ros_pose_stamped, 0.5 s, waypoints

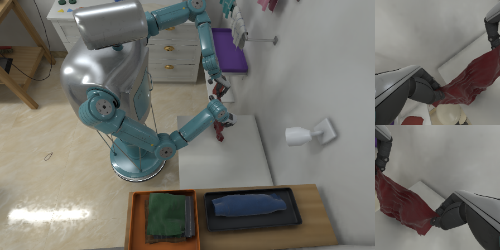R 567 -3 202, -12 12 -99, 97 23 -9, 0, tips 14 41 125, 19 51 126, 5 47 124. L 523 183 209, -7 -16 -98, -97 -23 11, 0, tips 15 -43 124, 20 -52 126, 5 -47 125. Base. Camera 401 -573 1079, -2 51 -86, 98 17 8
right_pose: {position: {x: 0.5666, y: -0.0032, z: 0.2020}, orientation: {x: -0.620, y: -0.780, z: -0.008, w: 0.084}}
right_gripper: {position: 0.0000}
right_thumb: {thumb_x: 0.0140, thumb_y: 0.0408, thumb_z: 0.1247}
right_index: {index_x: 0.0188, index_y: 0.0515, index_z: 0.1259}
right_middle: {middle_x: 0.0046, middle_y: 0.0473, middle_z: 0.1242}
left_pose: {position: {x: 0.5232, y: 0.1834, z: 0.2089}, orientation: {x: 0.784, y: -0.615, z: 0.022, w: 0.086}}
left_gripper: {position: 0.0000}
left_thumb: {thumb_x: 0.0154, thumb_y: -0.0427, thumb_z: 0.1244}
left_index: {index_x: 0.0202, index_y: -0.0520, index_z: 0.1259}
left_middle: {middle_x: 0.0052, middle_y: -0.0472, middle_z: 0.1254}
base: {forward: 0.0000, left: 0.0000, turn_left: 0.000}

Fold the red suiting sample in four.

right_pose: {position: {x: 0.5329, y: -0.0115, z: 0.1841}, orientation: {x: -0.621, y: -0.778, z: 0.007, w: 0.096}}
right_thumb: {thumb_x: 0.0171, thumb_y: 0.0605, thumb_z: 0.1173}
right_index: {index_x: 0.0198, index_y: 0.0372, index_z: 0.1198}
right_middle: {middle_x: 0.0049, middle_y: 0.0425, middle_z: 0.1220}
left_pose: {position: {x: 0.4891, y: 0.1748, z: 0.1909}, orientation: {x: 0.784, y: -0.613, z: 0.012, w: 0.097}}
left_thumb: {thumb_x: 0.0167, thumb_y: -0.0599, thumb_z: 0.1169}
left_index: {index_x: 0.0195, index_y: -0.0383, index_z: 0.1202}
left_middle: {middle_x: 0.0048, middle_y: -0.0408, middle_z: 0.1215}
base: {forward: 0.0000, left: 0.0000, turn_left: 0.001}
